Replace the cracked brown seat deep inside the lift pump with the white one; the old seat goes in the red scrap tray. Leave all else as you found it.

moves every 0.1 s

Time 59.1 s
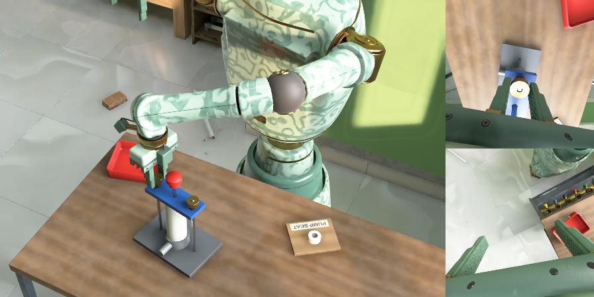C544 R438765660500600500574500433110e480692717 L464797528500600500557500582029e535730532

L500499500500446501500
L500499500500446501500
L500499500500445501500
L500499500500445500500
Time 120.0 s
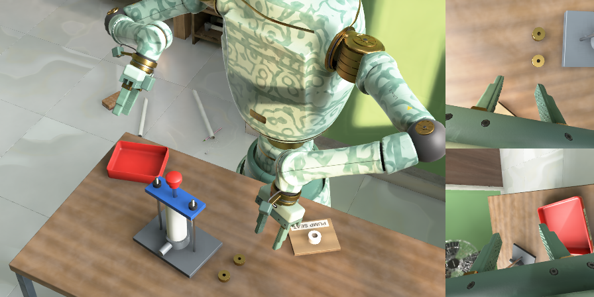C544 R438796585457572445516566574062e429787673 L530824505477596482436499577052e611747512

R531513458503486516500
R532512459503487517500 L500500501500500500500
R533511460503487517500
R534511461503487517500
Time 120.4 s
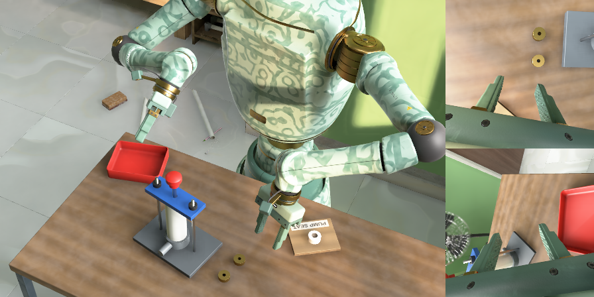C544 R451801567451563439484562577062e436795652 L530824505477596482436499576052e611747512

R534510462504488517500
R535509462504488518500
R536508463504487519500
R537508464505487520500
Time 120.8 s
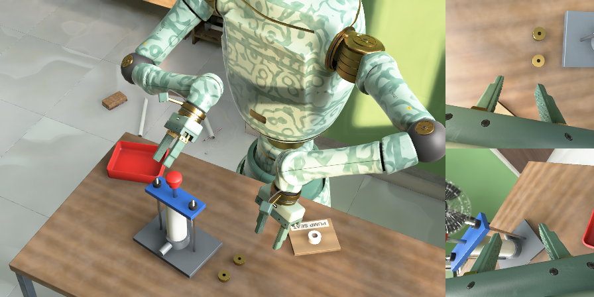C544 R467805550447552433455549575062e445796634 L530824505477596482436499577052e611747512

R537508465506488522500
R535507466507488524500e523485460
R529504472507488525500
R520502480507489524500 L500499500
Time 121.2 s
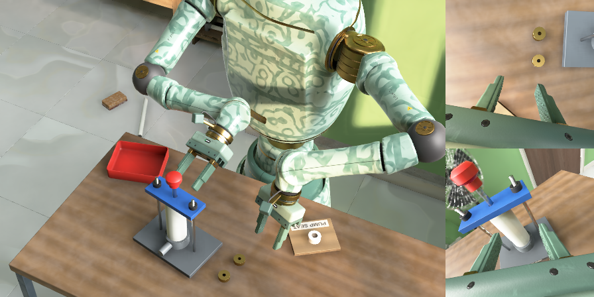C544 R482807535443539428429521568062e454791617 L531824505477596482436499577052e611747512

R512502489506492519500
R506501495504495513500
hold
R500500500501499502500
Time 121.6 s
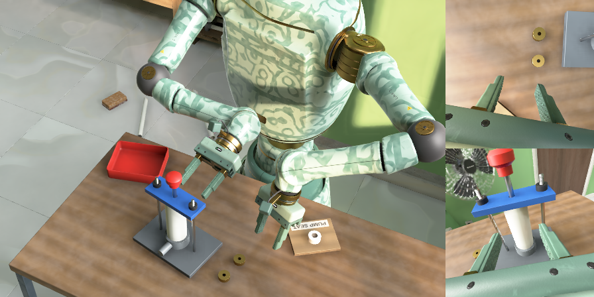C544 R485807532441532426422501562062e457787613 L530824505477596482436499577052e611747512

hold
hold
R495502492498500499500
R489504483
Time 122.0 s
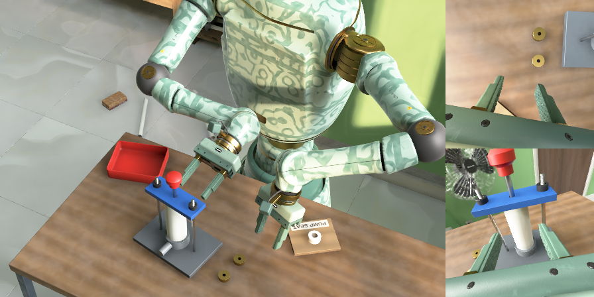C544 R485808531441532426422500562062e457786612 L530824505477596482436499577052e611747512

R485505478498499499500
R483505477498499499500
R483503479e498485493
R485502481e500486493
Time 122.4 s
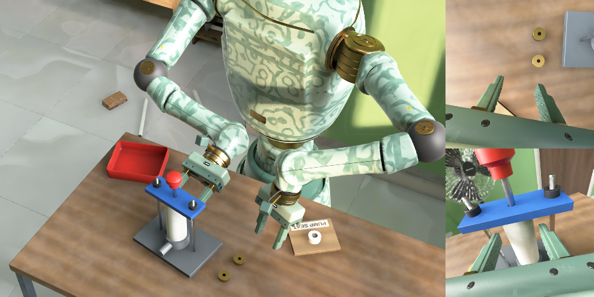C544 R478810521442530424421503562062e456780609 L530824505477596482436499577052e611747512

R488500486e500490495
R492499490
R496499495
R499500498
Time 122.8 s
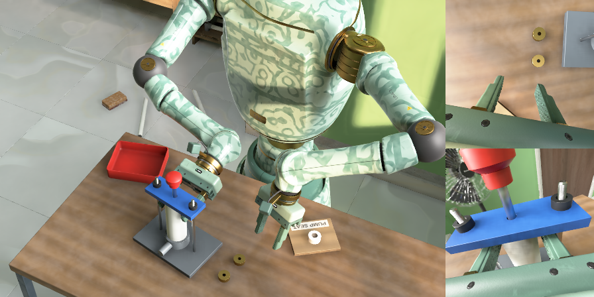C544 R474810515442530424421503561062e456777608 L530824505477596482436499577052e611747512

hold
hold
R500499501
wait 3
R500500500500500500478
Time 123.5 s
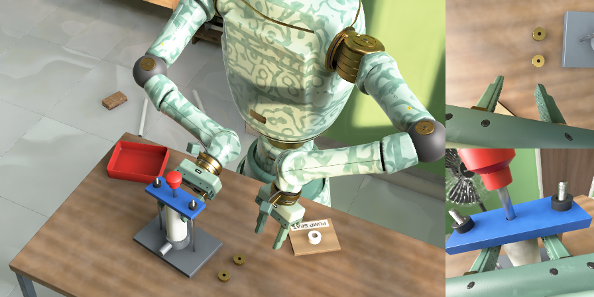C544 R473810515442530424421503561062e456777608 L530824505477596482436499577052e611747512

hold
hold
R501499501
R501498501
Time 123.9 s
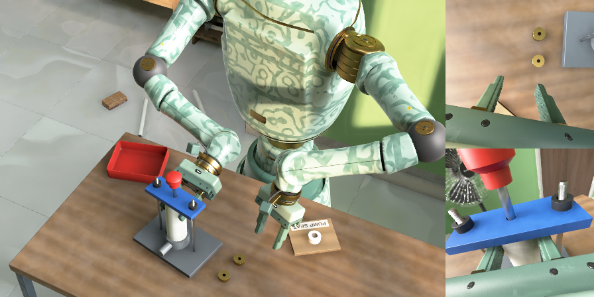C544 R473810515442530424421503561048e456777608 L530824505477596482436499577052e611747512

R501495500
R500490500
R500487500
R500484501
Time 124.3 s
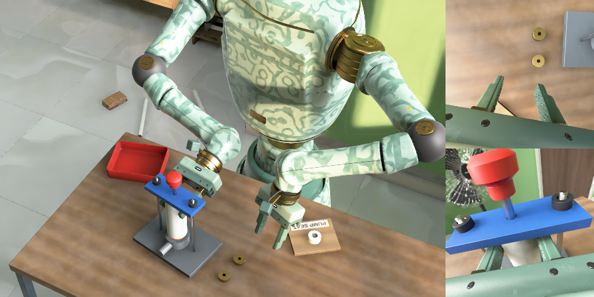C544 R473807515442530424421503561048e455776608 L530824505477596482436499577052e611747512

R501482501
R500482500
R500485500
R500488500
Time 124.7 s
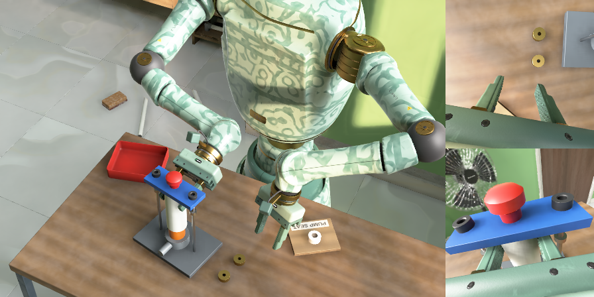C544 R474801515442530424421503561048e454774608 L530824505477596482436499577052e611747512

R500491500
R500494501
R500496501
R500497501
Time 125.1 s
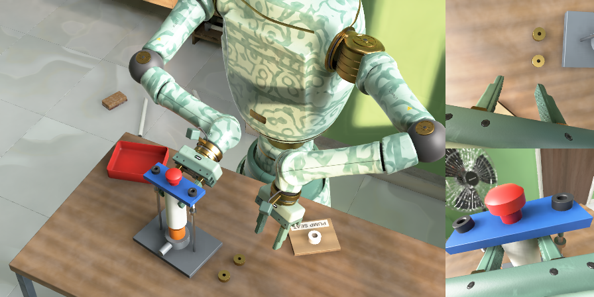C544 R473798515442530424421503561048e454773607 L530824505477596482436499577052e611747512

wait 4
R501498501
hold
hold
hold
R502499503 L501500501499500500503
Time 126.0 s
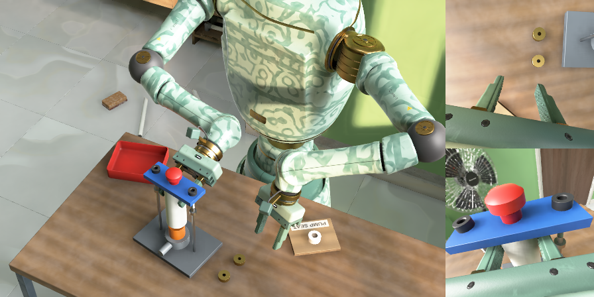C544 R474798515442530424421503561048e454773608 L530824505477596482436500577052e611747512

R504499505
R505498507 L500499501500500500500
R506498508 L500499500
R506499508
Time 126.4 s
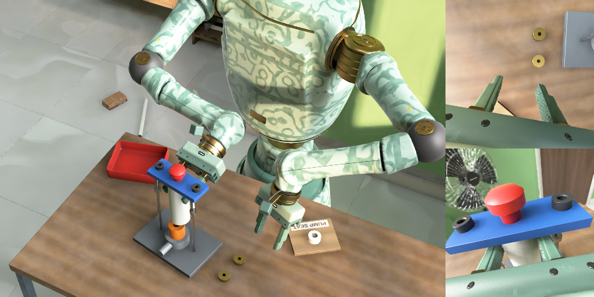C544 R475797518442530424421503561048e454774608 L530824505477596481436500577055e611747512

R506499508
R507499508e501502500
R506499508e501501500
R506498508
